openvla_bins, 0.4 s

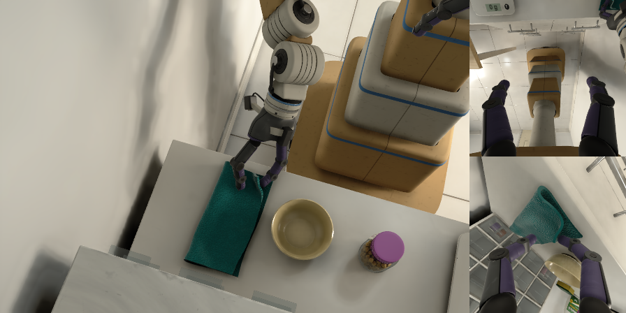R 34 46 904, -28 83 48, 81 -6 58, 36, tips 0 -27 146, 0 25 146. L 334 -161 684, 2 36 93, -95 -27 12, 126, tips 0 75 146, 0 -74 147. Camera 1700, -1 -36 -93

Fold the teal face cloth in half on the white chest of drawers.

139 116 108 128 145 134 71 128 130 128 128 126 128 128 128 128 128 128 128 255 128 128 128 128 128 128
